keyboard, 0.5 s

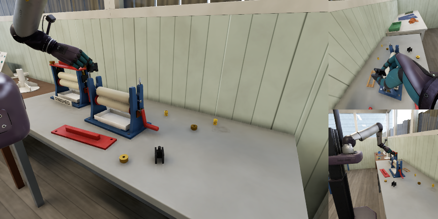R -333 128 785, 38 64 67, 87 0 -49, 14, tips 15 26 124, 15 65 125, 7 45 62, -10 43 56, -22 42 51. Base. Camera 397, 1 40 92, 100 -2 0

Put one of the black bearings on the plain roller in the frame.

> f10 x14
